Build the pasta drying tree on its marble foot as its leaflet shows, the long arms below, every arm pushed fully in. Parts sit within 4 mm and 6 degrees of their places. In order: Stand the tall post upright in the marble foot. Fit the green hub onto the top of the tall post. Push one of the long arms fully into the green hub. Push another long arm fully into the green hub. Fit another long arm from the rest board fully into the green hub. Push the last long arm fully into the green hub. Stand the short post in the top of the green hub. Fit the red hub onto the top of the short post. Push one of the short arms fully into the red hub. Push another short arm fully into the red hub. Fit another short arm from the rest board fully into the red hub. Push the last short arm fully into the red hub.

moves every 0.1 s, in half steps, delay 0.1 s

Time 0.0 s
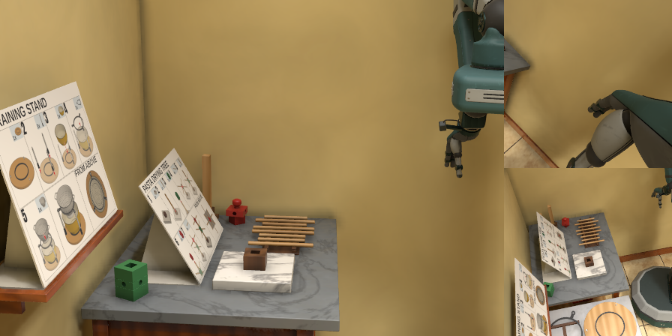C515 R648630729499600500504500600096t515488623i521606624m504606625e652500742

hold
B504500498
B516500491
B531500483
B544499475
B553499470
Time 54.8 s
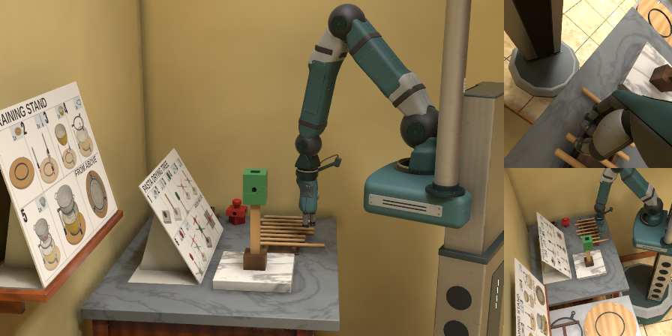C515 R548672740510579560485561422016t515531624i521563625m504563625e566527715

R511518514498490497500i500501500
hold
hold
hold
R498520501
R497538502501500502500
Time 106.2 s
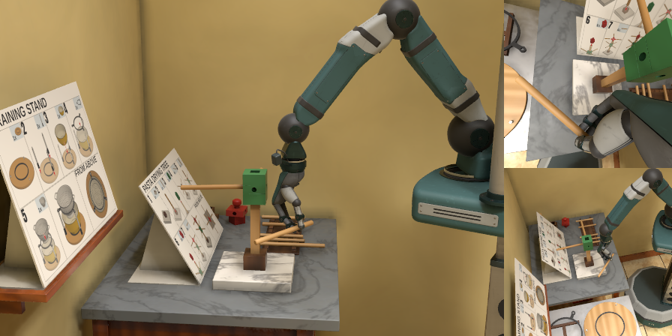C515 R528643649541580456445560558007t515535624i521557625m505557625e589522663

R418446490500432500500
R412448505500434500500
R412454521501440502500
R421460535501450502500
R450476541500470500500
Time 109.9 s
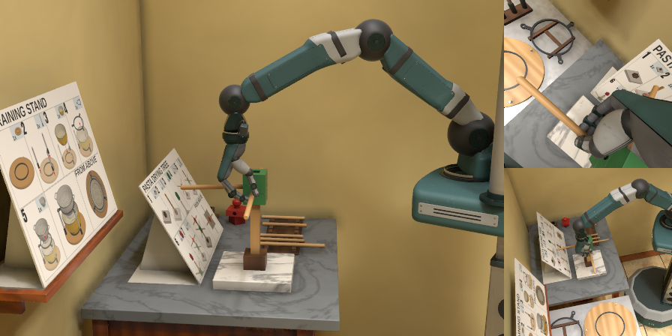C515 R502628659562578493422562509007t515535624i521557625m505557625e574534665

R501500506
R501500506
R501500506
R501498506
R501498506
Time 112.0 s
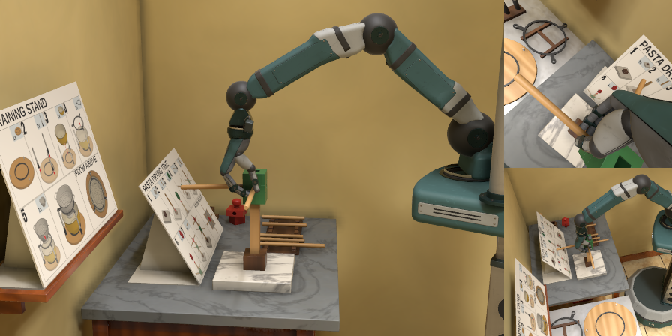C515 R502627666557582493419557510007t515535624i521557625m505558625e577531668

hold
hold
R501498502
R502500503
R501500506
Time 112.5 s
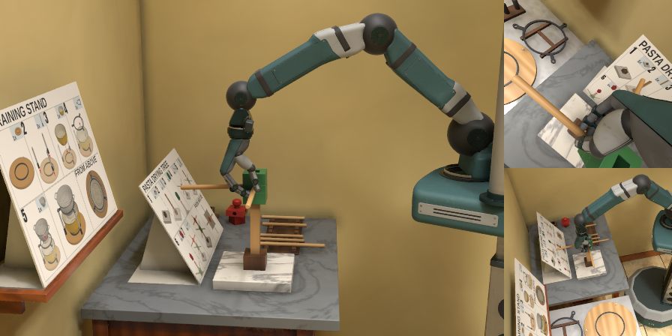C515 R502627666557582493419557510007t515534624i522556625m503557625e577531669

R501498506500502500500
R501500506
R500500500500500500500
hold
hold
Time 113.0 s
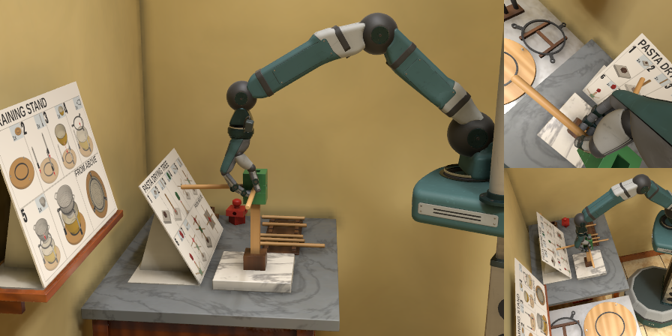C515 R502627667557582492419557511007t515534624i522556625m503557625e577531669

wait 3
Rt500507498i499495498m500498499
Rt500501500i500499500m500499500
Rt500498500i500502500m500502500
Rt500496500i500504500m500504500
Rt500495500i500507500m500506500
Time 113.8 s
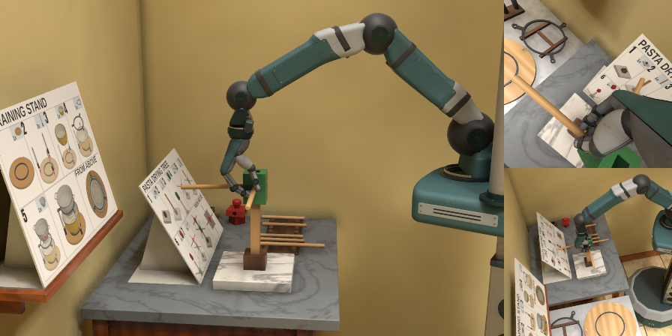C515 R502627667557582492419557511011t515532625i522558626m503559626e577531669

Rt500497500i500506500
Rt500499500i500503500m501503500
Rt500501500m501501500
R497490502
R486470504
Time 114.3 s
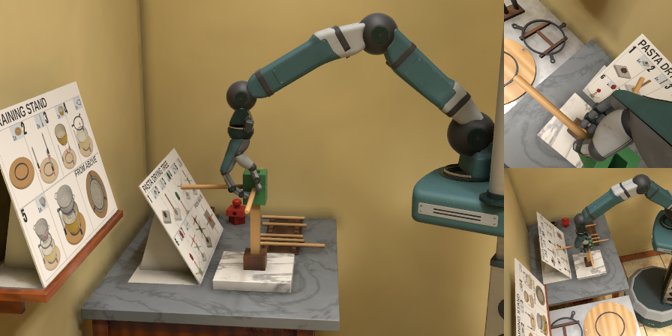C515 R502627667557582492419557511020t515529625i522564626m504564626e577531669

R487454498500492500500
R508450486500474500500
R532454476502458499500
R555470471502446499500
R570492473502438499500
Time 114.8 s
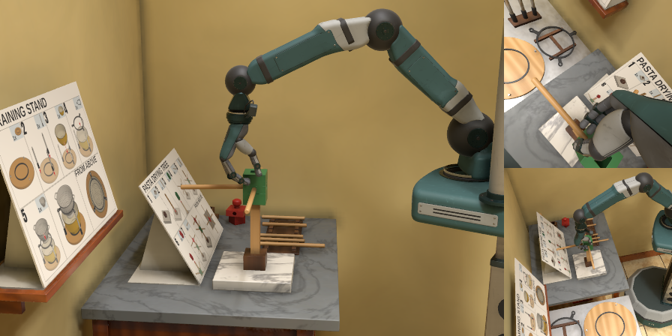C515 R503616665557582503418557496019t515530625i522564626m504564626e581528667

R577518488502436499500
R581542506502438499500
R581564525501440497500
R577580541502442496500
R566588558501448497500
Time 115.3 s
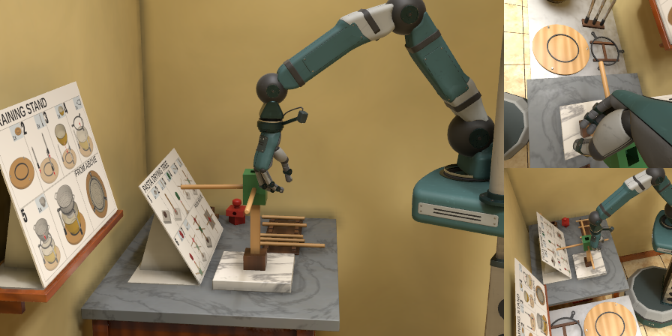C515 R524624665546581536434558453019t515530625i522564626m504564626e593519665

R553588571501452497500
R543586581501456497500
R535584587500460500500
R528582591500464500500
R525582593500466500500
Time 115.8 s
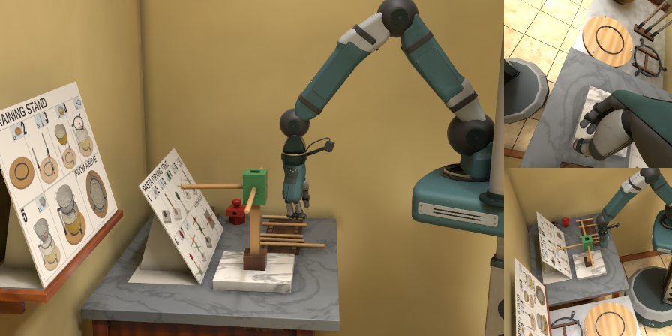C515 R537648685528580553462560430019t515530625i522564626m504564626e589522673

R521582595500466500500
R521578591500466500500
R517568581500470500500
R513556567500476500500
R510540550500484500500
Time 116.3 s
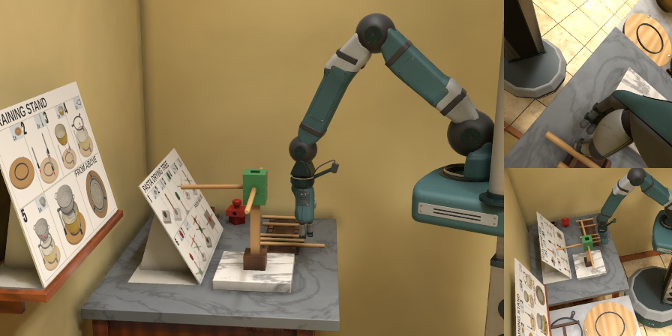C515 R543669710511580559486560421019t515530625i522564626m504564626e579533688

R507524531500490500500
R501510513
hold
hold
R500518500501500502500
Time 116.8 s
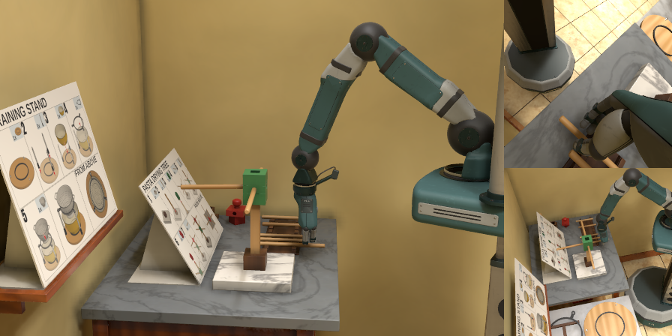C515 R544675718506580560493560420019t515530625i522564626m504564626e577538693

R500536500
R499536503
R499526506
R501520509500502500500
R499514510
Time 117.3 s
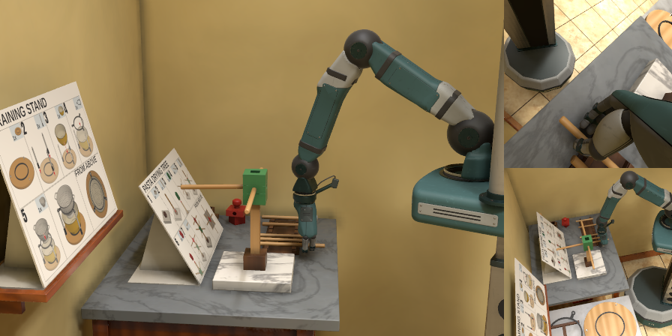C515 R544682718506580560492560421019t515530625i522564626m504564626e574543695

R501508506500502500500
R501502502
hold
hold
Rt500506500i500494500m500494500
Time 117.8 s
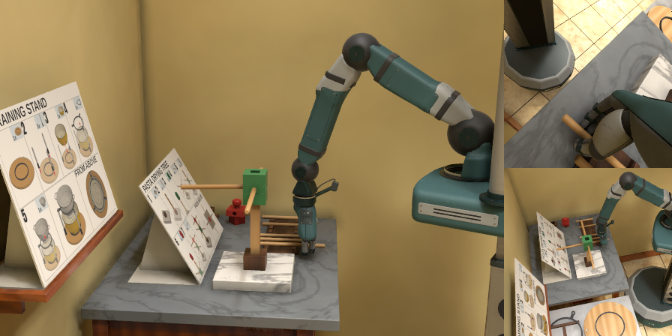C515 R544684720507580560491560421019t515530625i522564626m504564626e573544696

hold
Rt500506500i500494500m500494500
Rt500506500i499493500m500494500
Rt500504499i499497499m500498499
Rt501509497i499495498m500497498
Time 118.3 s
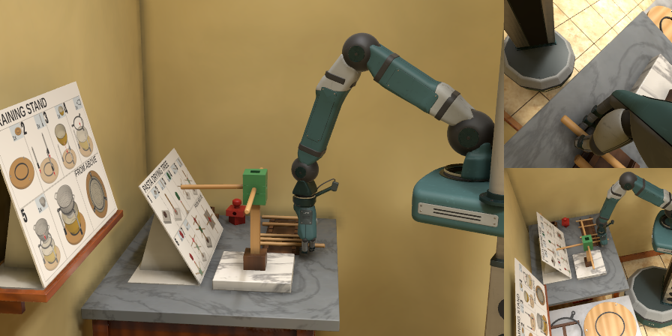C515 R544684720507580560491560421009t515534626i521557627m504558627e573544696

Rt502514494i500492496m500496497
Rt502515494
R500486500t501513495
R500460500500502500500
R496444493500514500500t501512496i499491497
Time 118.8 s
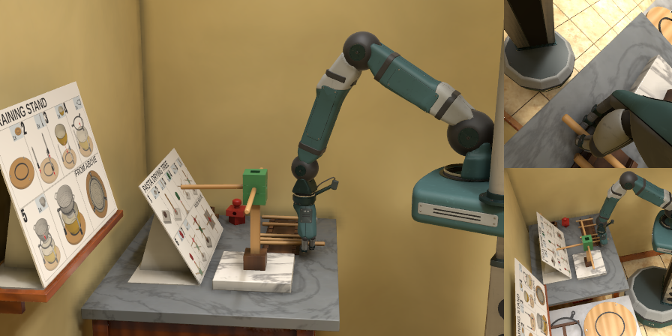C515 R544682720507580560491560421007t515536624i522557626m504558626e573544696

R492442484500532500500
R488448477500548500500
R484456474500558500500
R484464474500564500500
R486468473500564500500
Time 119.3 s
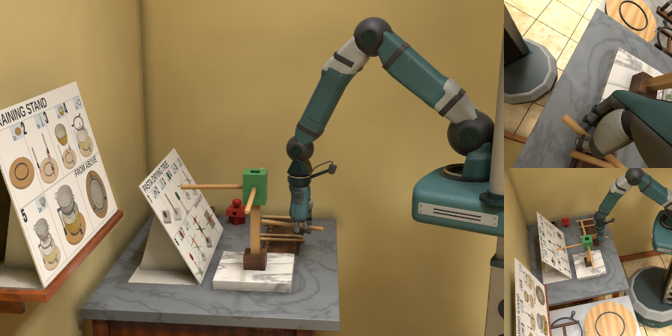C515 R542668714529580553461560430007t515536624i522557626m504558626e579534691

R486466473500564500500
R487466475500566500500
R487468475500566500500
R487468475500564500500
R488468477500564500500
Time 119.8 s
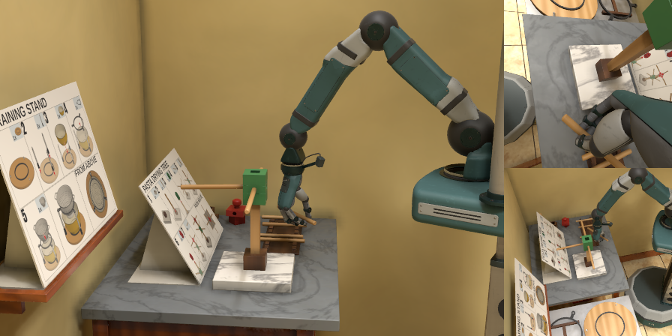C515 R539659706554580526428560466007t515536624i522557626m504558626e582530687

R489466479500566500500
R491468477500566500500
R491468475500564500500
R491468475500564500500
R492466476500566500500
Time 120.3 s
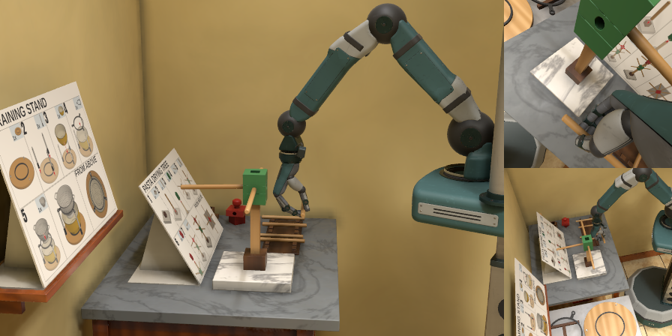C515 R537650698559580490421560513007t515536624i522557626m504558626e586526684

R492466476500566500500
R492466476500564500500
R494466475500564500500
R495468473500566500500
R495466473499564498500
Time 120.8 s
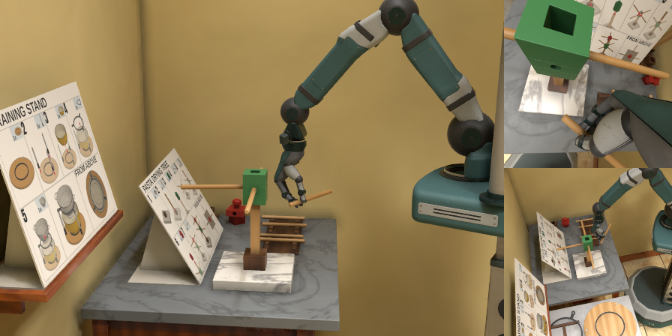C515 R534641690542580458443560557007t515536624i522557626m504558626e592521681

R495466473499564498500
R495466473500564500500
R495464470500566500500
R494466471500562500500
R493470474500554500500
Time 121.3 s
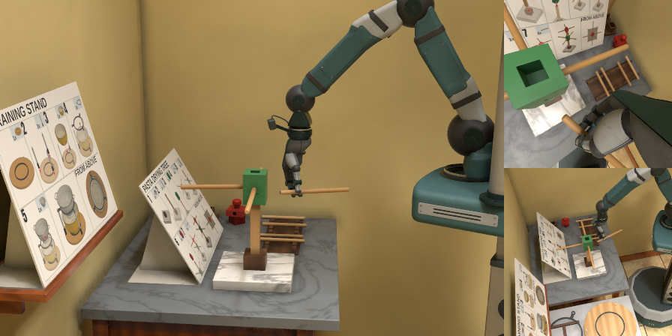C515 R531631681510580441486560579007t515536624i522557626m504558626e600515676

R484478482500542500500
R472488489500526500500
R474496495499512498500
hold
R498498501500502500500
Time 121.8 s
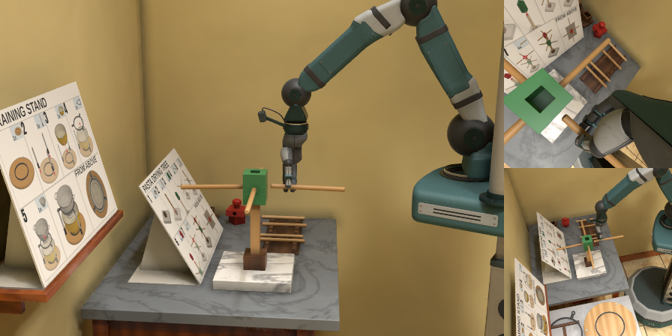C515 R526627678493580440509560579007t515536624i522557626m504558626e601515673

hold
hold
R497502499i499491496m501495497
R494502499499500498500
R492502498
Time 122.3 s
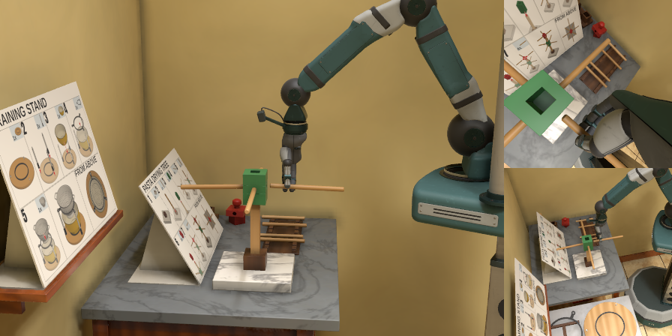C515 R525627678493580440509560579007t515536624i522557625m504558625e600515673

R494502499499500498500
R497502499
R496500500
R492498503
R490498504
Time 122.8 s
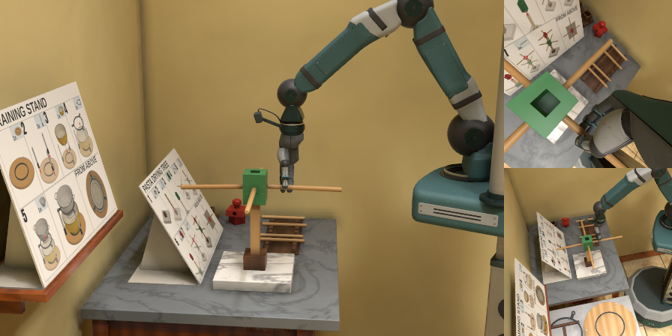C515 R524628677494580440510560579007t515536624i522557625m505558625e598516673

R491500501
R491500501
R491500501
R500500500
hold
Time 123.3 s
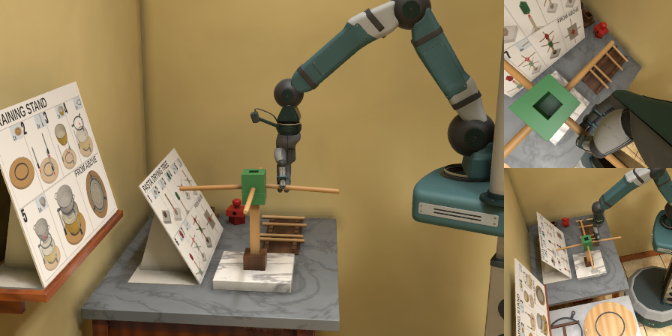C515 R522628678494580440510560579007t514536624i521557625m505558625e597517674

hold
hold
hold
Rt503512497
hold
R504500500
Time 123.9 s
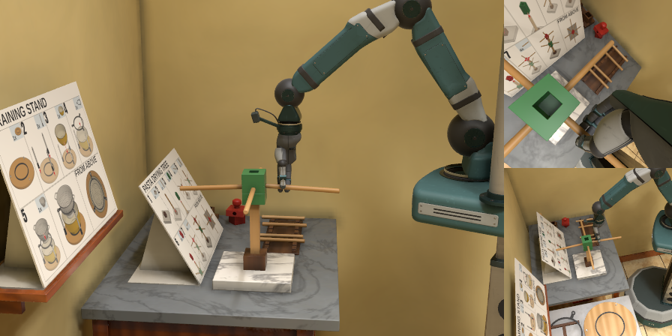C515 R522628678494580440510560579007t514536624i521557625m505558625e597516674

R509500499
R513500499
R513498499
hold
R503500501
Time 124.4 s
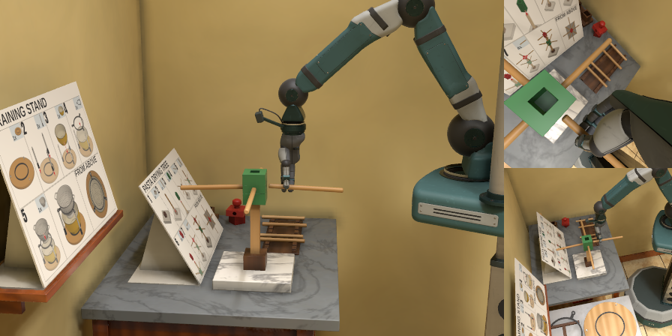C515 R525627677494580440510560579007t515535624i521557625m505558625e599515673

hold
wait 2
R497502499499502498500
R493506500500502496500
R492506503500500496500
R500500500500500500500t503513496m499495499
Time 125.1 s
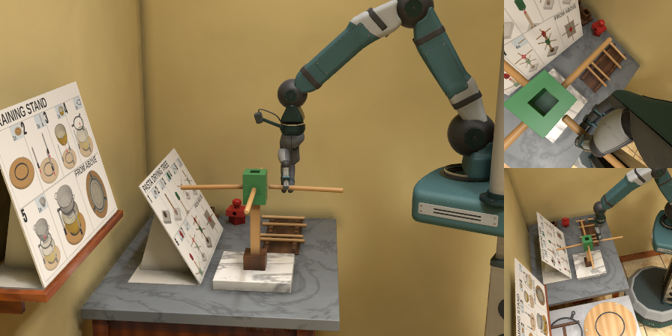C515 R524628677495580440511560579007t515535624i521557625m505558625e598516673

hold
hold
hold
hold
hold
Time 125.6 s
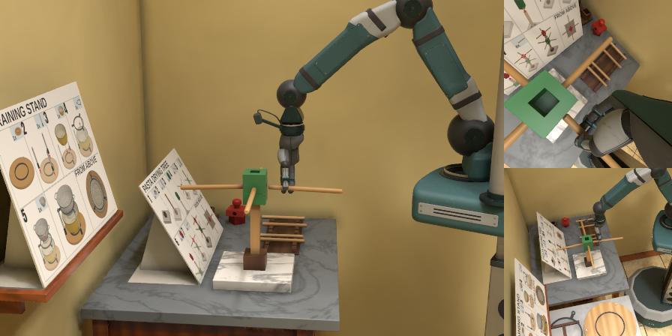C515 R524628677495580440511560579007t515535625i521557625m504557625e598516673

hold
R503500501
R504500500
hold
hold
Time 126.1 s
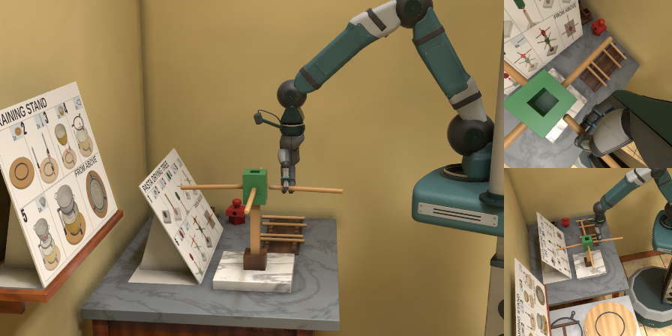C515 R525628677494580440511560579007t515535625i521557625m504557625e598516673

hold
R498498501500498500500
R497494502499492498500
R492492503499490498500
R494496501500492500500
R498500501
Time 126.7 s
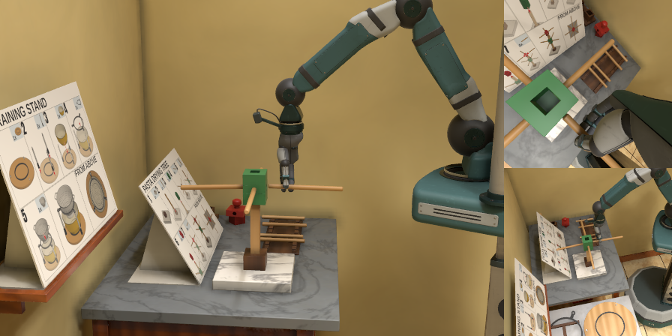C515 R524627678498580440508560579007t515535625i521557625m504557625e598516674

R498500501500500500500
R496500500
R494500501
R494500501
R494500501
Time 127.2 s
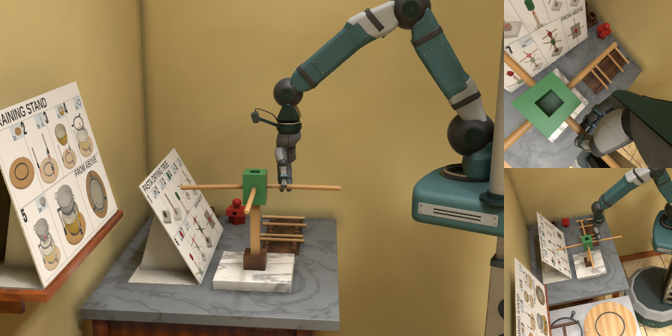C515 R523627678499580440507560579007t515535625i521557625m504557625e597517674

R496500500t501513496i499492498m501496498
R494498501
R500500500
hold
hold
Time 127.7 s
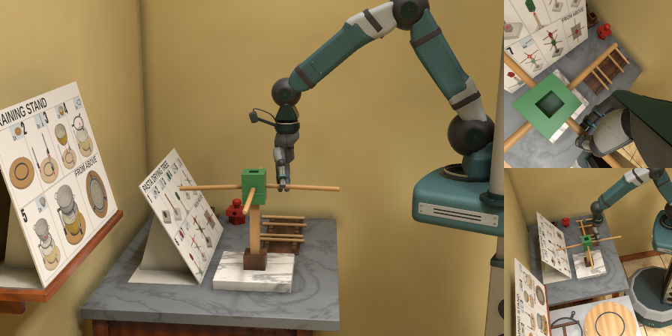C515 R522627678499580440507560579007t514536624i521557626m504558626e596517674

hold
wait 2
R500498500
R504498500
R509500499
R513500499
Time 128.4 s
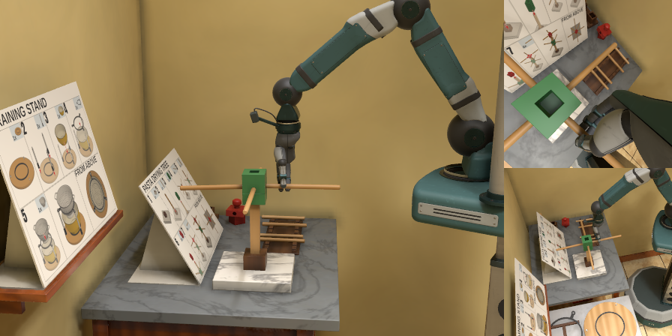C515 R523627678498580440507560579007t515536624i521557626m504558626e597517674

R513500499
hold
hold
hold
R498500501500502500500
R496504500500506500500
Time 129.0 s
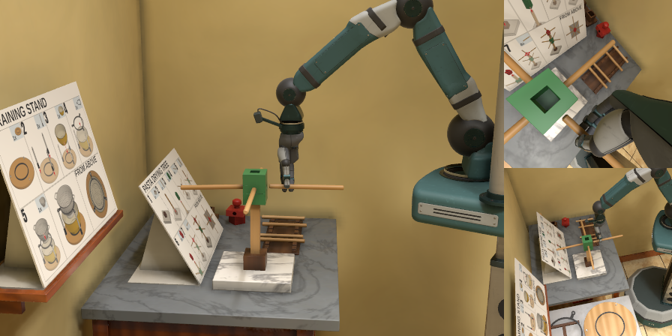C515 R525627678499580440507560579007t515536624i521557626m504558626e598516674

R493506500500506500500
hold
hold
R498500501
R496500500
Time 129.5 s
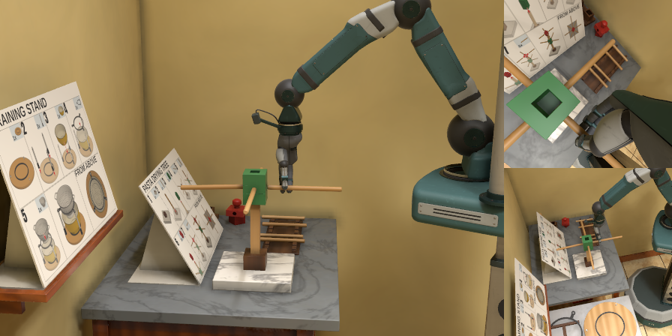C515 R524628678497580440510560579007t515536624i521557626m504558626e597516674

R494500501
R494500501
R494500501
R493500500
R493500500
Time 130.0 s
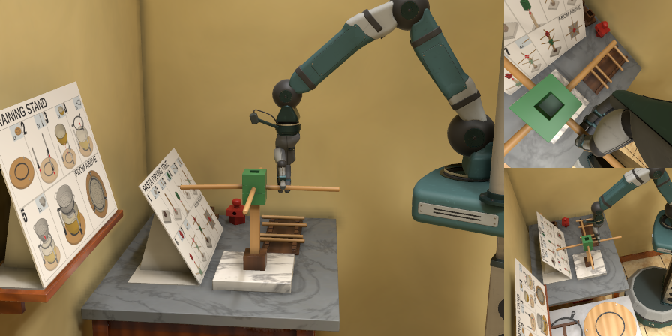C515 R522628678497580440510560579007t515535624i521557626m504558626e596517674

R496500500
hold
Rt503513496
hold
hold
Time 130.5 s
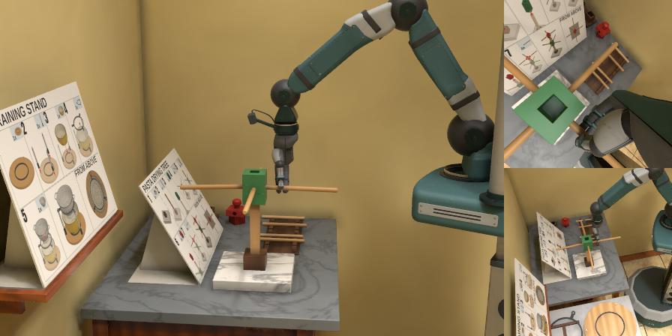C515 R521628678497580440510560579007t515535624i521557626m504558626e595518674

R498498501
R494498501
R492500503499502498500
R491500501
R489498502499500498500
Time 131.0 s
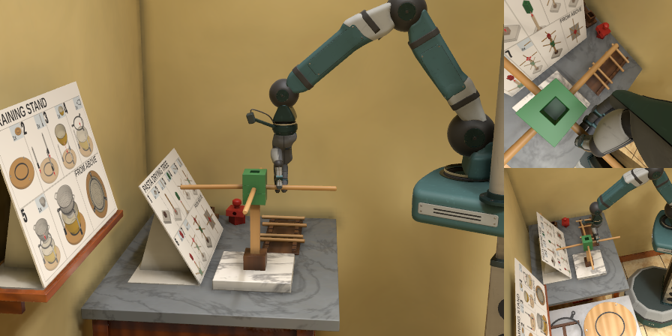C515 R520628678497580440510560579007t515535625i521557626m504558625e595518674

R489498502
R489498502499500498500
R491500501
R491498501
R491498501499500498500
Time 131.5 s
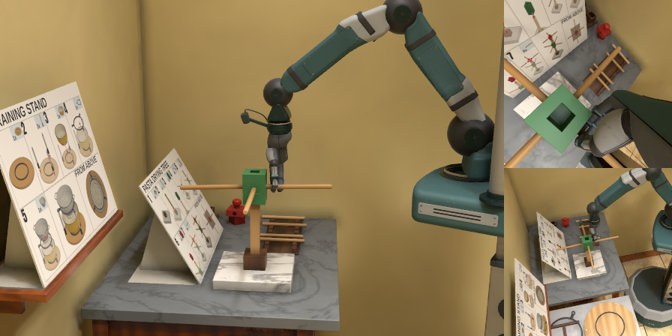C515 R517628678498580439511560579007t515535625i521557626m504558625e592519674

R492498503
hold
R500500500500500500500
hold
hold
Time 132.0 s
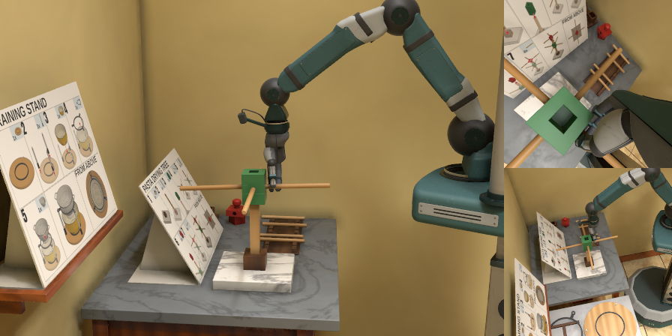C515 R517627678499579439512560579007t515536624i521557626m504558625e591520675

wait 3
Rt502511496i500493497m500496498
Rt501505499i500497499m500498499
Rt500499500i500501500m500501500
Rt500497500i500503500m500503500
Rt500496500i500505500m500505500
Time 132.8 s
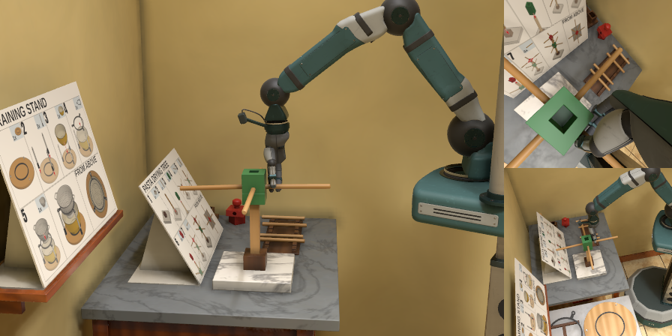C515 R516627678499579439512560579010t515534625i521558626m504559626e591520675

Rt500495500i500507500m500505500
Rt500497500i500504500m500503500
hold
R501498502
R504482510501502502500i500499500
R506462522501506502500
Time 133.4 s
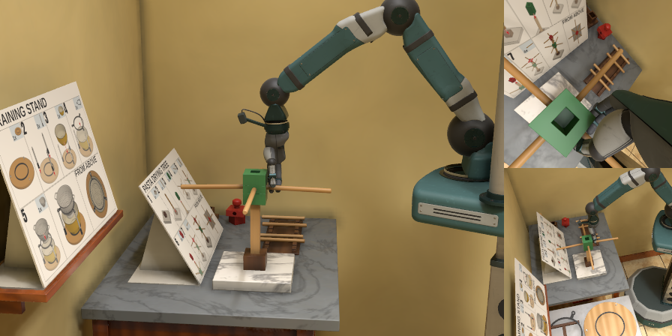C515 R516627679499579439512560579020t514530625i521564626m504564626e591520675

R504456526500506500500
R499462522500506500500
R497476514
hold
hold
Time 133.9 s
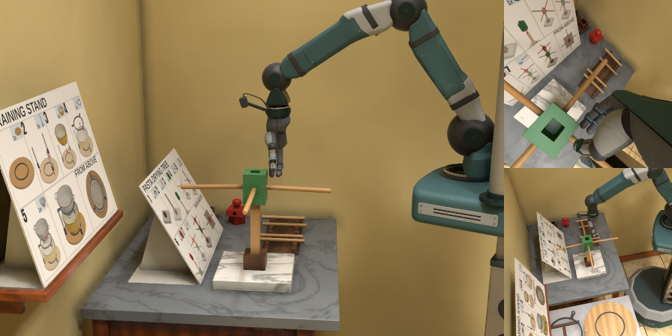C515 R517618684495580440515560578019t515530625i521564626m504564626e596518676

hold
Ri500501500
Rt500493501i499510502m500494495
Rt500479502i497525502m501482480
Rt501467500i496534499m501481464
Rt501468498i495530496m501488462
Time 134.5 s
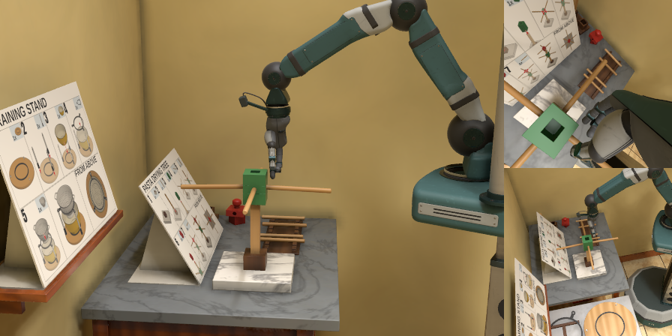C515 R517618684495580440515560578042t515510627i519588628m505546603e596518676

Rt501478496i498518496m500498475
Ri498507498m501500486
hold
hold
Rt500505501i500499500
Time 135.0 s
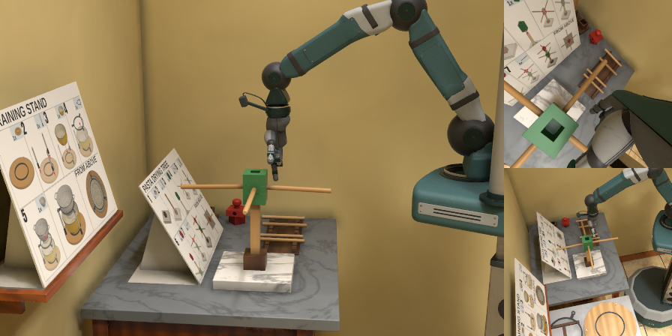C515 R517618684495580440515560578071t516488623i515606624m506543575e596518676

Rt500509503i500495502m500500498
R500494500t500503501i500496501m500500499
R500478500
R500466500
R500466500
